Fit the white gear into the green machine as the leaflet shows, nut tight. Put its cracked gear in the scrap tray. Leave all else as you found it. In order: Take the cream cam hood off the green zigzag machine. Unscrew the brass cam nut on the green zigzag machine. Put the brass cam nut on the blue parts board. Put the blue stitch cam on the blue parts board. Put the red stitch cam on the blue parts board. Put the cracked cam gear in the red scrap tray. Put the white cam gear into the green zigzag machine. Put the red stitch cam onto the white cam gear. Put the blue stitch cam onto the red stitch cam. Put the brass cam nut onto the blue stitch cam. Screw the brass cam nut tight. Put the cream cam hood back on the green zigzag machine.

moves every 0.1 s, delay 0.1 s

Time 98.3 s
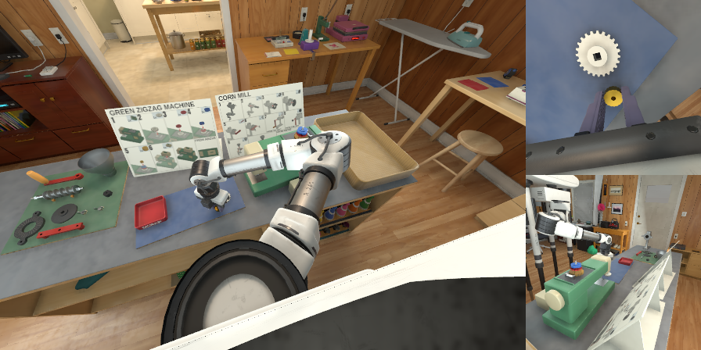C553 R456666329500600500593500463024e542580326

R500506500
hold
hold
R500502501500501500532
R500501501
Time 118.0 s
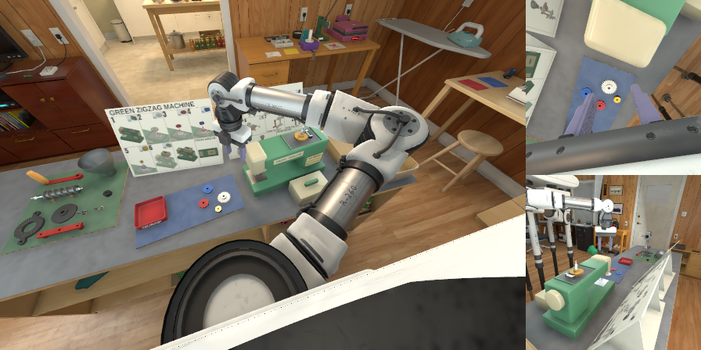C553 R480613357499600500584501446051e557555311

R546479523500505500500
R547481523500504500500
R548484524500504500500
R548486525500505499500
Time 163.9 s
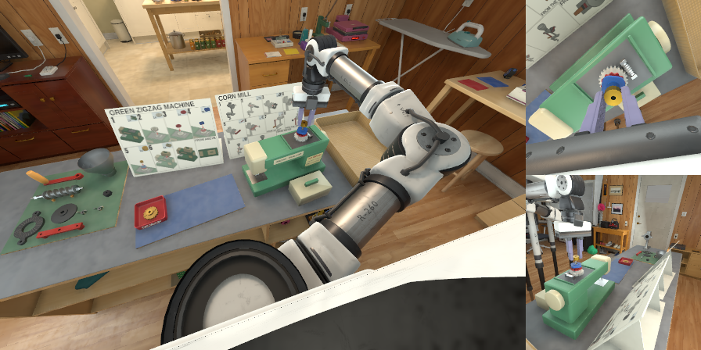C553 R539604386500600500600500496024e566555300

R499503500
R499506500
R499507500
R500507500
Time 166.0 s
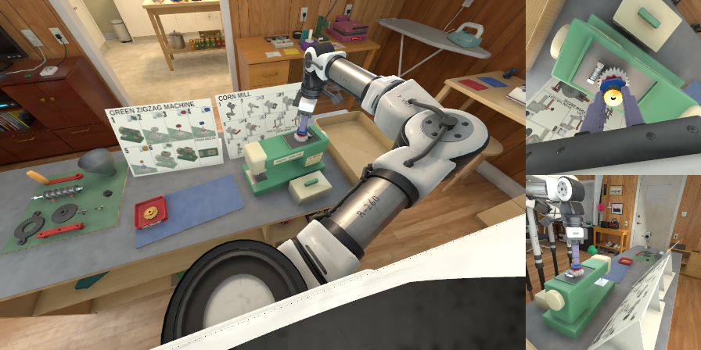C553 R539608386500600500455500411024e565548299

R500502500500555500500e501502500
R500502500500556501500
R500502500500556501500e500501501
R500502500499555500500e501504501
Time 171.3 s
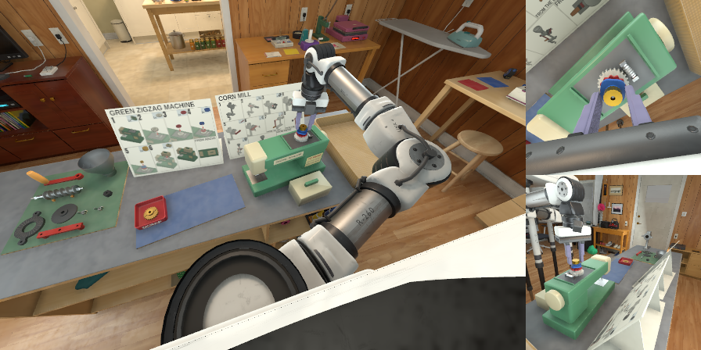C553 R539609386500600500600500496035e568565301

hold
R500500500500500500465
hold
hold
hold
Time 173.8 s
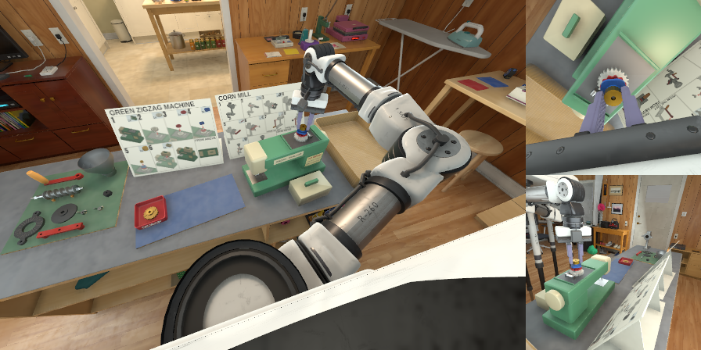C553 R539609386500600500406500534024e567556300

R500500500500556500500
R500500500500556500500
R500500500500555501500
R500500500500555501500
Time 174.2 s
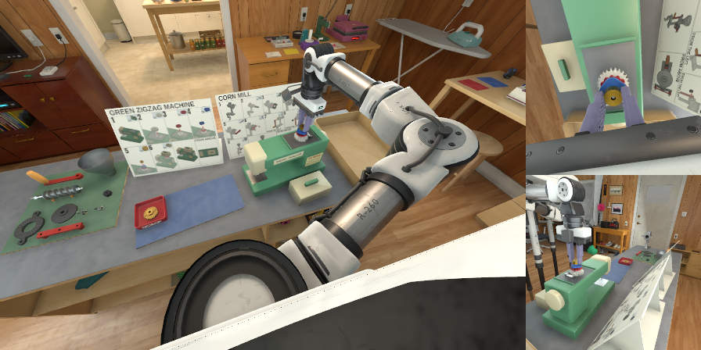C553 R539609386500600500462500593024e566552300

R500500500500555500500
R500500500500555500500
R500500500500552500500e498494500
R500500500500532500500
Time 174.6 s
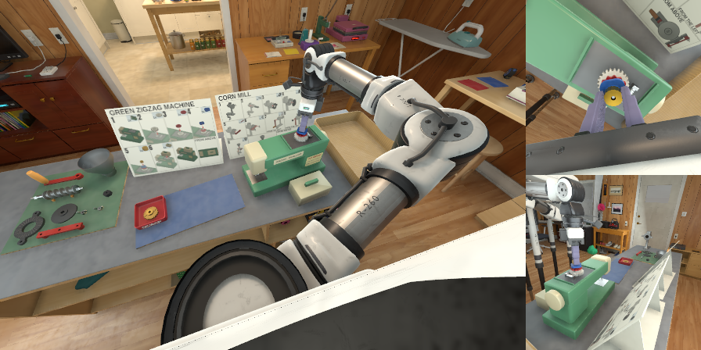C553 R539609386500600500542500591024e565548299

R500500500500511500500
hold
hold
R500500500500500500511
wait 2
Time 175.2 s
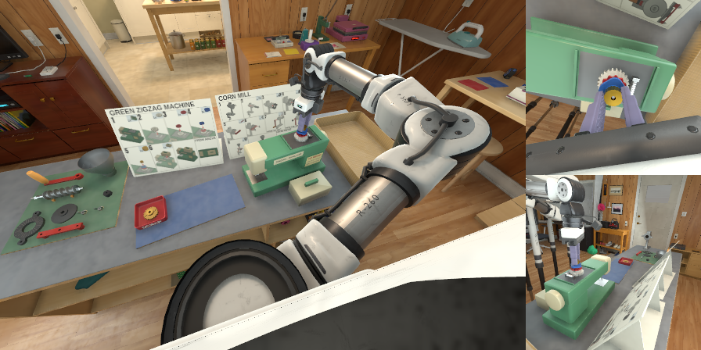C553 R539609386500600500567500575024e565547299

hold
hold
hold
R500500500500496500500
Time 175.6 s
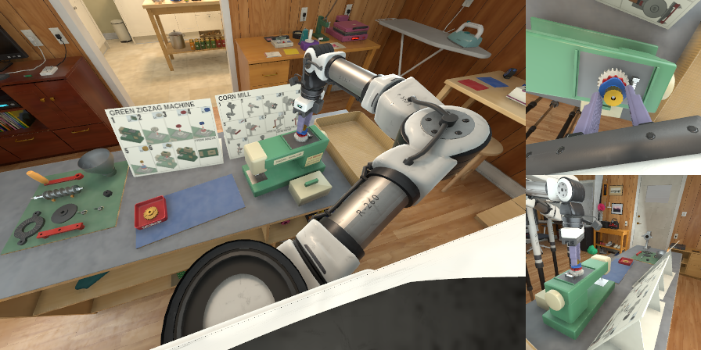C553 R539609386500600500567500575035e565547299

R500500500500477500500
R500500500500457500500
R500500500500447500500
R500500500500445500500
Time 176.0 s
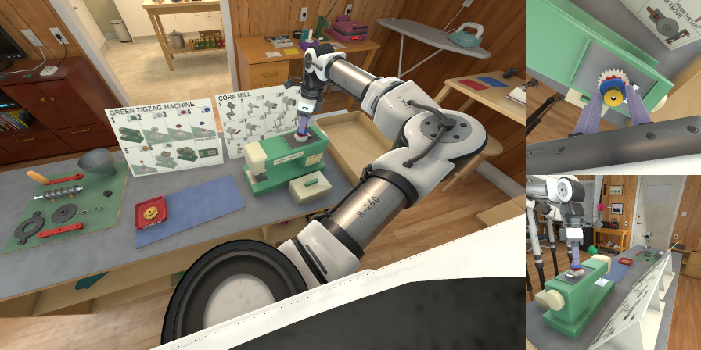C553 R539609386500600500529500596035e565549299

R500501500500445500500
R500500501501445500500
R500500500500444500500
R500500500500444499500
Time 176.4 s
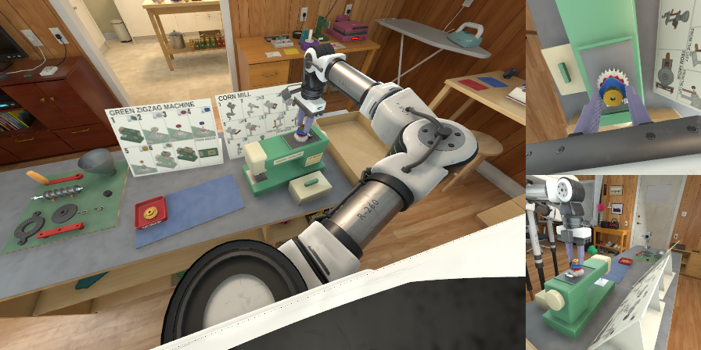C553 R539609386500600500448500586035e566553300

R500500500501445499500
R500500500501445500500
R501500500500445500500
R500500500500445500500
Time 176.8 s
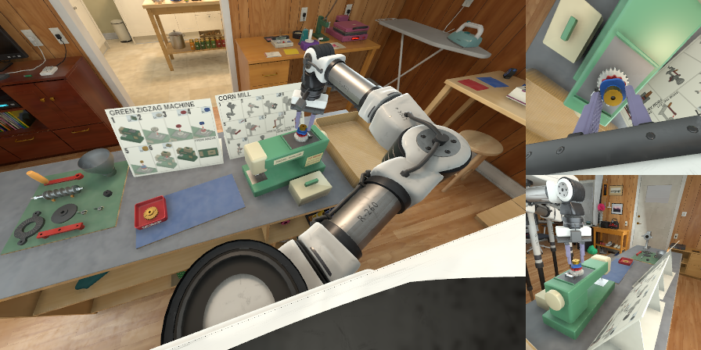C553 R539609386500600500402500519035e567556300

R500500500500445500500
R500500500500445500500
R500500500500445500500
R500501500501444500500
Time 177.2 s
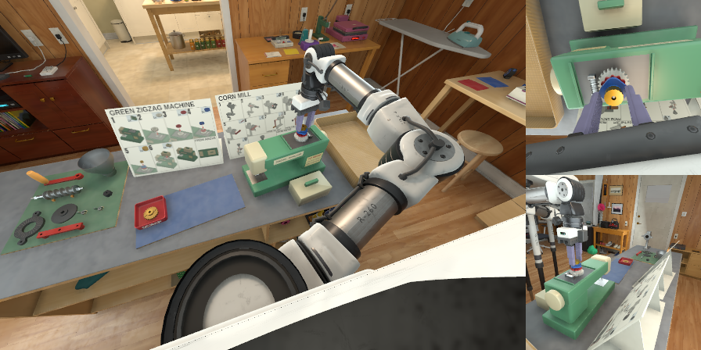C553 R539609386500600500419500441035e567559301

R500500500501444500500
R500500500500445500500
R500500500500445500500
R500500500500445500500
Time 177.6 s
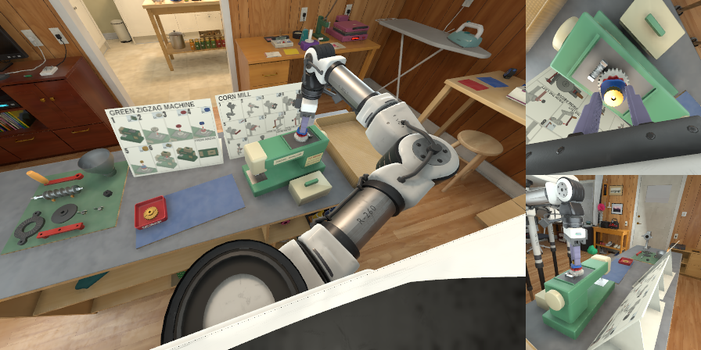C553 R539609386500600500490500400035e568561301

R500500500500445499500
R500500500501445500500
R500500500500445500500
R500500500500445500500
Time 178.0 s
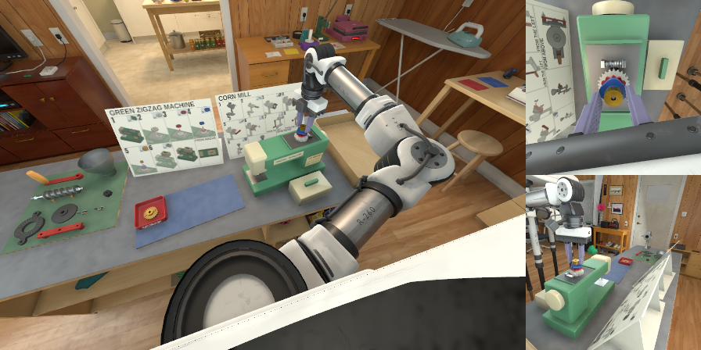C553 R539609386500600500567500425035e568563301

R499500500500444500500
R500501500500448500500
R500501500500468500500
R500500500500489500500
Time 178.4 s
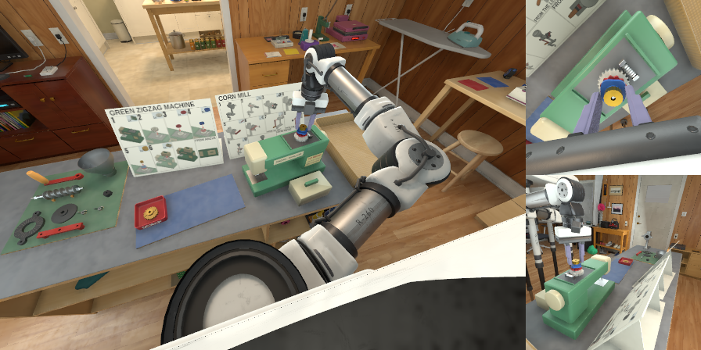C553 R539609386500600500600500493035e568565302

hold
hold
R500500500500500500465
hold
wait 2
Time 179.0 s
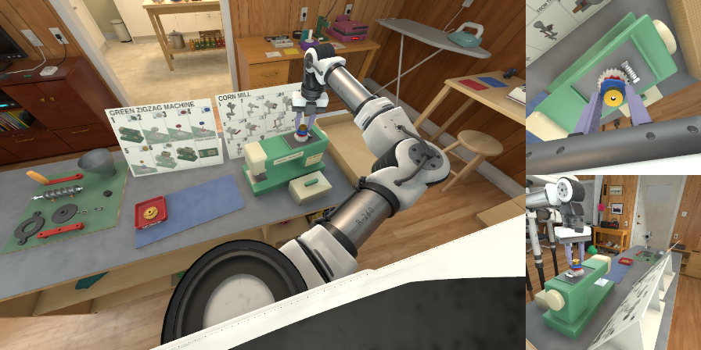C553 R539609386500600500600500497035e568565302

hold
hold
R500500500500504500500
R500500500500523500500
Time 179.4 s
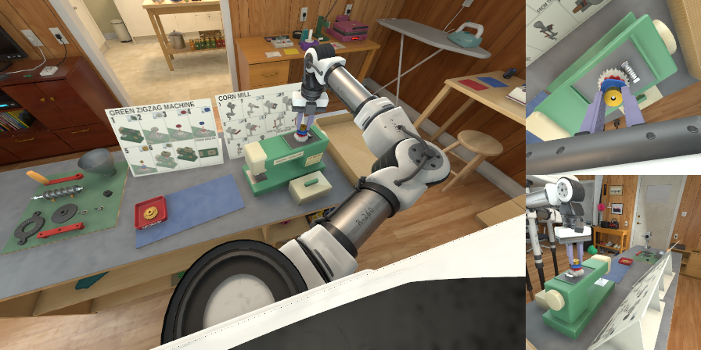C553 R539609386500600500600500497025e568565302

R500500500500544500500
R500500500500554500500
R500500500500555500500
R500500500500555500500e500499500
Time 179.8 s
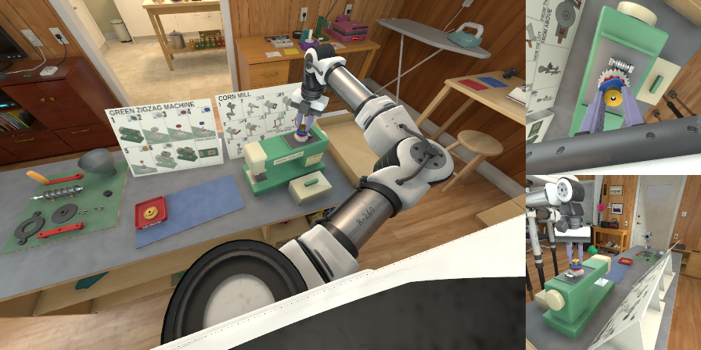C553 R539609386500600500578500437025e568564301

R500500500499555500500
R500500500499555500500
R500500500500555500500
R500500500500556500500
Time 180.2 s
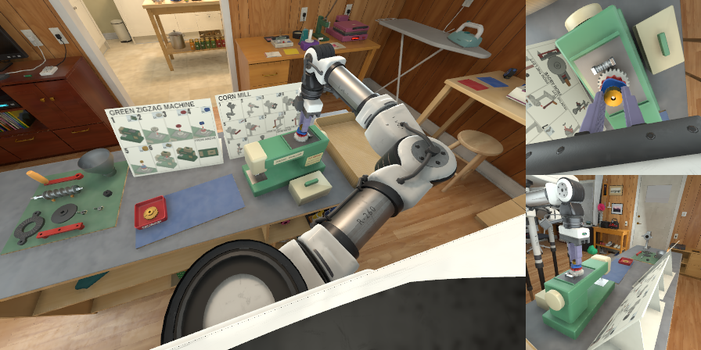C553 R539609386500600500506500400025e568563301

R500500500499556500500
R500500500499555500500
R500500500500555500500
R500500500500555501500
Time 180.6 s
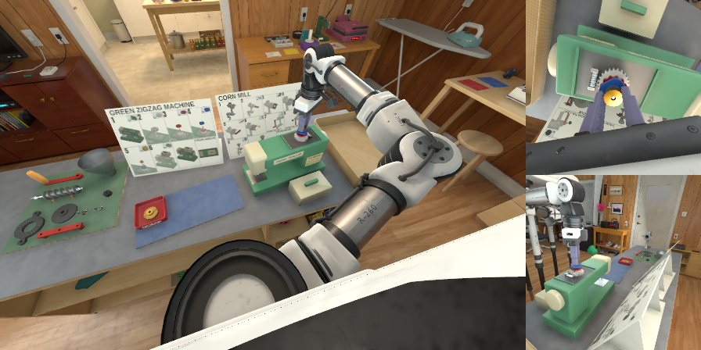C553 R539609386500600500430501428025e568560301

R500500500500555501500
R500500500500555501500
R500500500499556501500e499497500
R500500500499556501500
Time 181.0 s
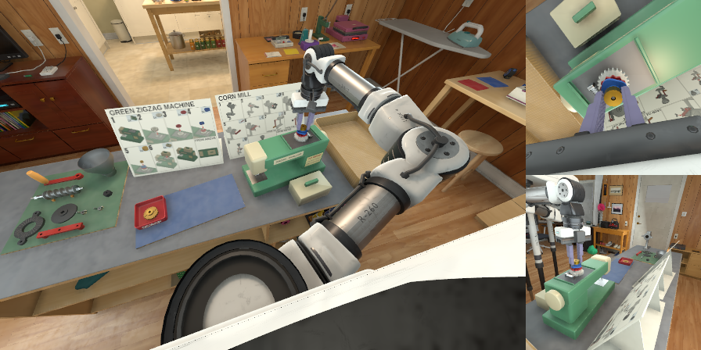C553 R539609386501600500400501503025e567557300

R500500500500555501500
R500500500500555500500
R500500500500555500500
R500500500500555501500
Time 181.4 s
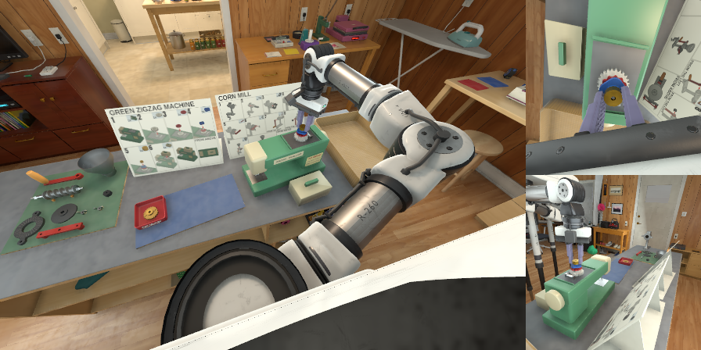C553 R539609386501600500435500576025e567555300

R500500500500556501500
R500500500500556500500
R500500500500555500500
R500500500500555500500e498494500
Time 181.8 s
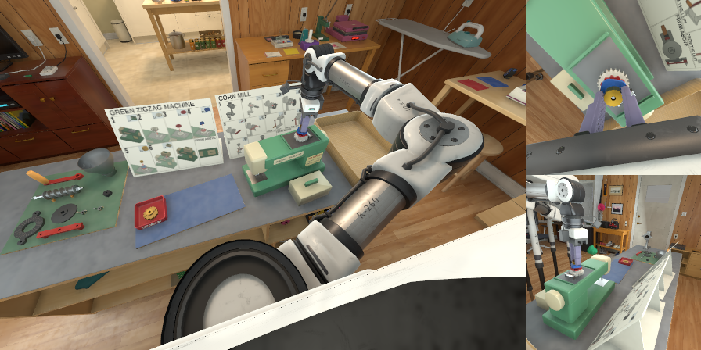C553 R539609386500600500513500599025e566551300

R500500500500551501500
R500500500500532501500
R500500500500512500500
hold
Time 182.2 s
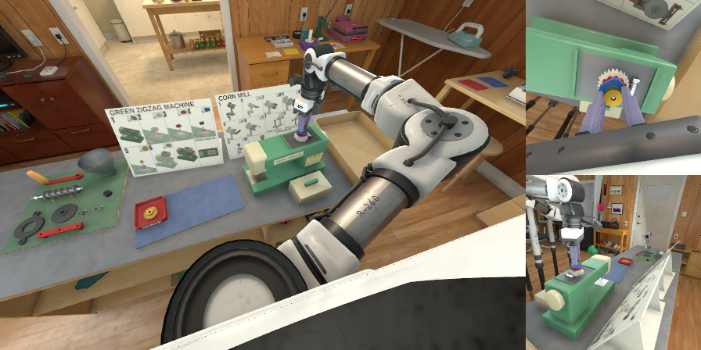C553 R539609386500600500566500575025e565548299

hold
R500500500499500500510
hold
hold
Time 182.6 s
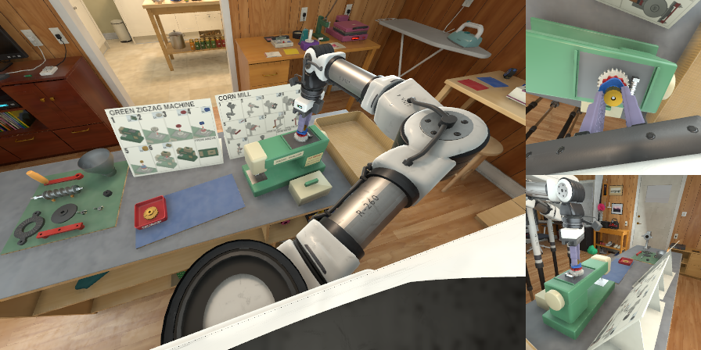C553 R539609386500600500567500574025e565548299

hold
hold
hold
R500500500500496500500
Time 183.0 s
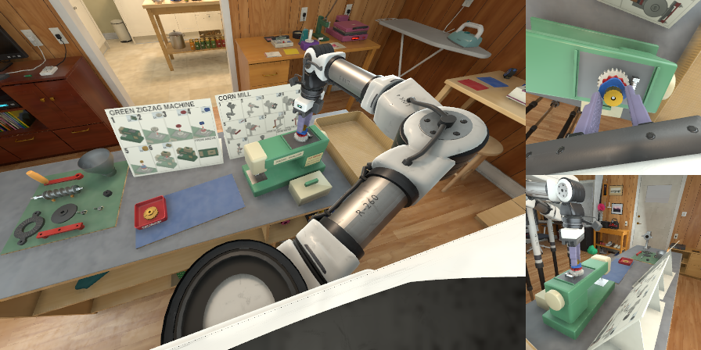C553 R539609386500600500567500574035e565548299

R500500500501477500500
R500500500501456500500
R500500500500446500500
R500500500500445500500
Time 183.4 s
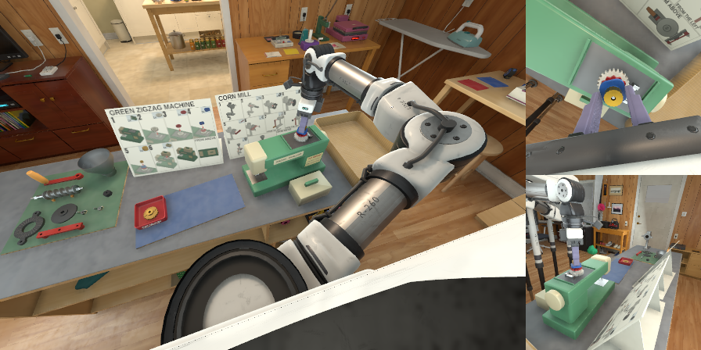C553 R539609386500600500528500596035e565550299

R500500500500445500500
R501500500500445499500
R500500500500445499500
R500500500501445500500
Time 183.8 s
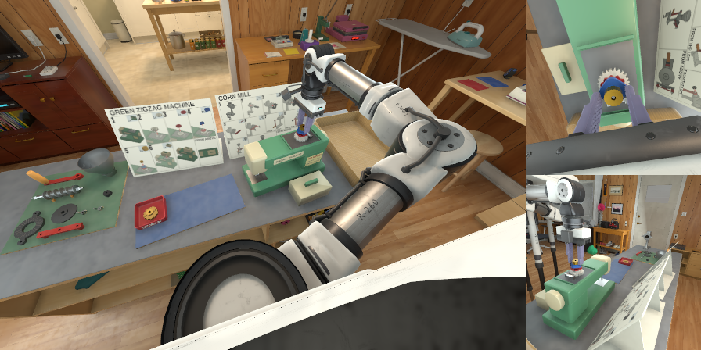C553 R539609386500600500448501586035e566553300

R500500500500445500500
R500500500500444500500
R500500501501444500500
R500501500500445500500
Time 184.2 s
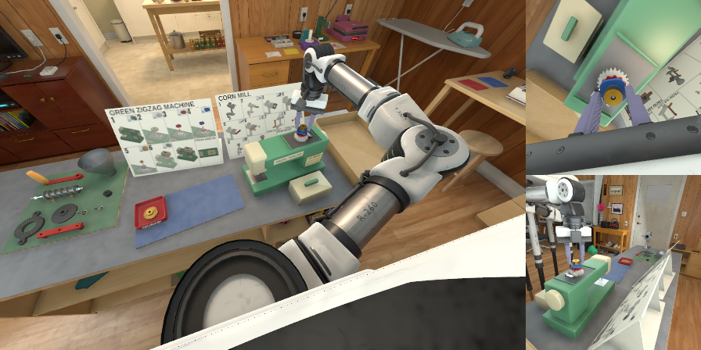C553 R539609386500600500402500519035e567556300

R500500499500445500500
R500500500500445500500
R500500500501445500500
R500500500501445500500
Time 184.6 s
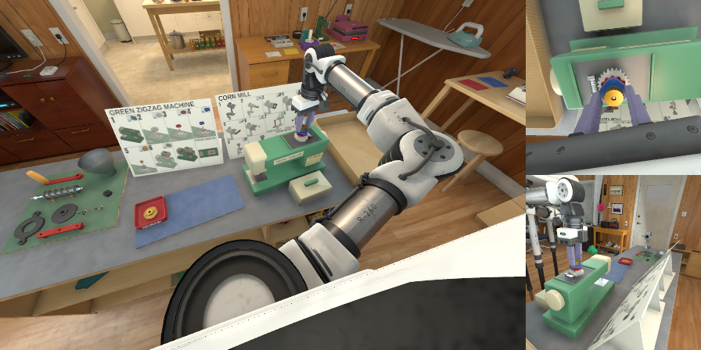C553 R539609386500600500420500440035e567559301

R500500500500445500500
R500500500500445500500
R500500500500444500500
R500500500500444500500
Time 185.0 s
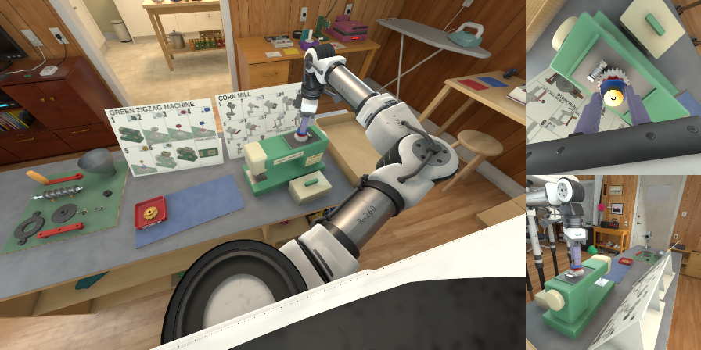C553 R539609386500600500490500401035e568562301

R500500500501445500500
R500501500501445500500
R500500500500445499500
R500500500500445499500
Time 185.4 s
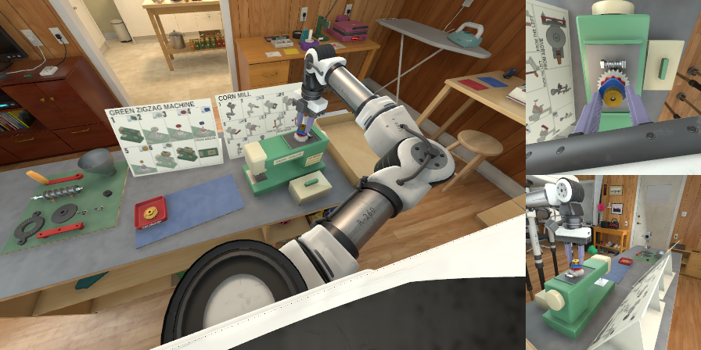C553 R539609386500600500567500426035e568564301

R500500500500445500500
R500500500500449500500
R500500500500468500500
R500500500500488500500
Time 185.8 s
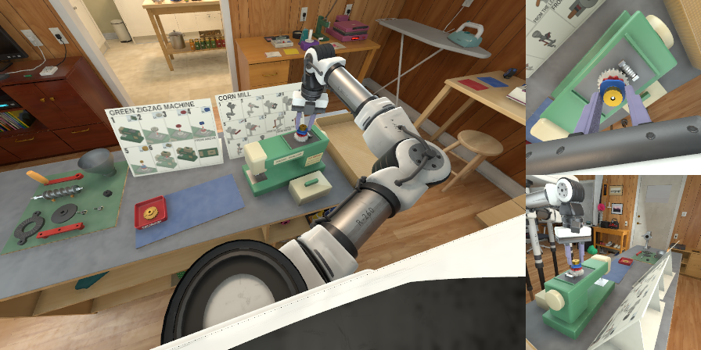C553 R539609386500600500600500492035e568565302

hold
hold
R500500500500500500465
hold
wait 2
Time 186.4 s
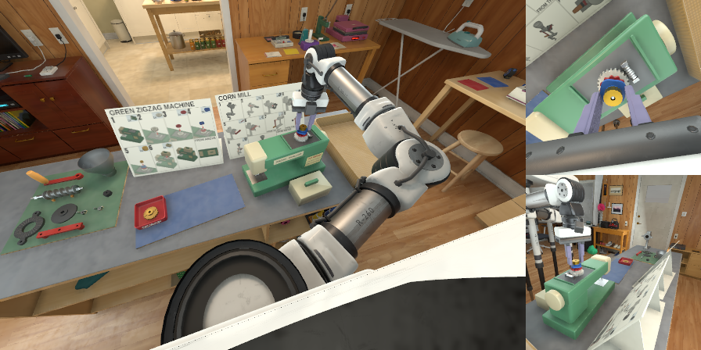C553 R539609386500600500600500497035e568565302

hold
hold
R500500500500504500500
R500500500500524500500
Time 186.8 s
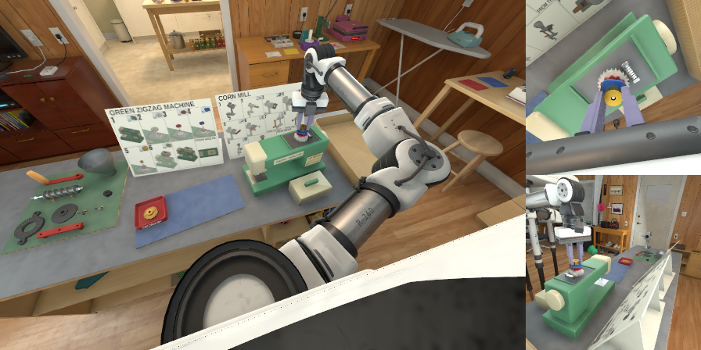C553 R539609386500600500600500497024e568565302

R500500500500544500500
R500500500500553500500
R500500500500555500500
R500500500499555500500e500500499
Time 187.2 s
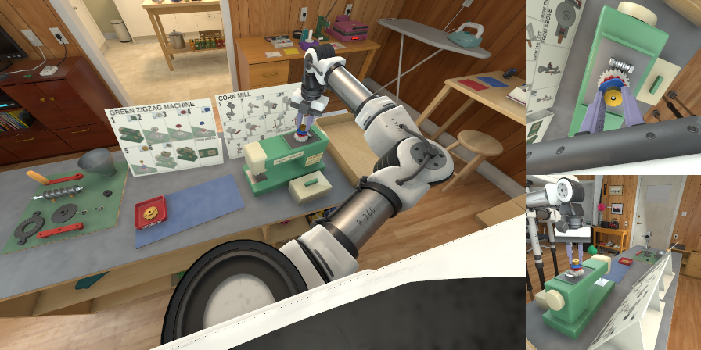C553 R539609386500600500578500437024e568564301

R500500500499555500500
R500500500499556500500
R500500500500556500500
R500500500500555500500
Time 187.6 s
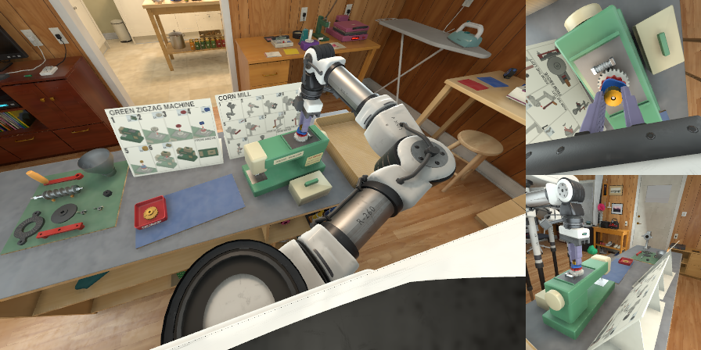C553 R539609386500600500506500400024e568563301

R500500500500555500500
R500500500500555500500
R500500500500555501500
R500500500500555501500
